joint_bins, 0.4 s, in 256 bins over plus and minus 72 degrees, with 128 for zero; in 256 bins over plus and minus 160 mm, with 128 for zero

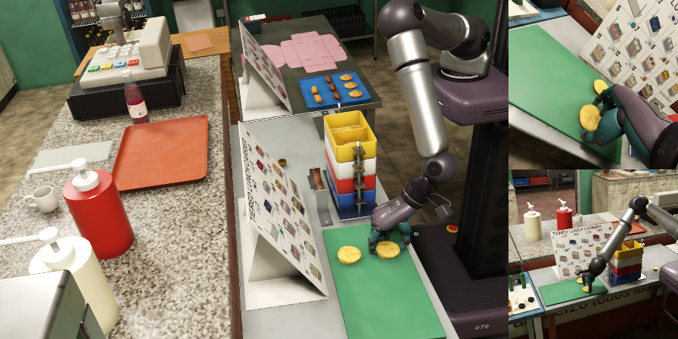R joints -36 66 35 90 82 -56 -52, 407 436 25, 0 0 -100, 100 0 0, 36, tips 15 12 124, 15 83 125, 6 44 74, -10 40 66, -21 39 59. Torso joints 757. Base. Camera 688 1254 872, 1 -83 -56, -99 7 -13

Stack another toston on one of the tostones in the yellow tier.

128 128 128 128 128 128 128 49 129 136 127 129 121 127 128 128 126 128 128 126 128 128 127 128 128 128 128
